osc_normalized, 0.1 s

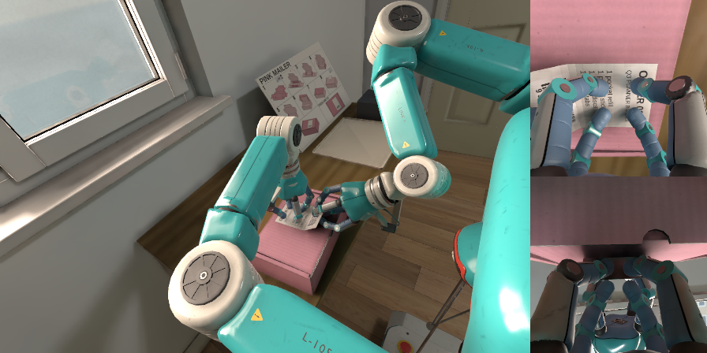R 408 4 837, 79 21 -58, 25 76 61, 17, tips 0 -16 123, 15 0 123, 0 15 123, -15 0 123. L 477 17 821, 1 1 -100, 62 78 1, 31, tips 0 24 122, 21 0 121, 0 -21 121, -21 0 121. Base. Camera 205 341 1273, 57 -55 -61, -78 -59 -20

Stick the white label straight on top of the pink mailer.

[0.003, 0.000, 0.001, 0.000, 0.000, 0.000, 0.71, 0.000, 0.000, 0.000, 0.000, 0.000, 0.000, 0.000, 0.000, 0.000, 0.000, 0.000, 0.000, 0.000, 0.000, 0.000, 0.000, 0.000, 0.000, 0.41, 0.000, 0.000, 0.000, 0.000, 0.000, 0.000, 0.000, 0.000, 0.000, 0.000, 0.000, 0.000, 0.000, 0.000, 0.000]
